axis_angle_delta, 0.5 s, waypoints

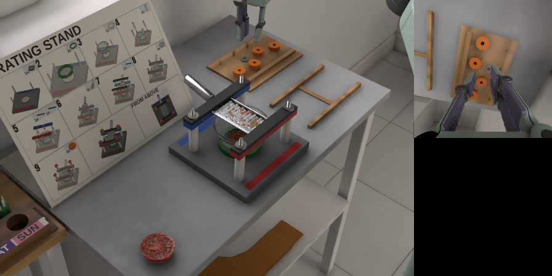R 786 51 100, -1 0 -100, 86 51 -1, 28. Base. Camera -204 772 882, 63 -38 -68, -51 -86 0

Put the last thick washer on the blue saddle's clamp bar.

position: 2.0 -0.2 -7.4; rotation: -0.05 -0.10 0.99 5.8
base: 0.0 0.0 0.0
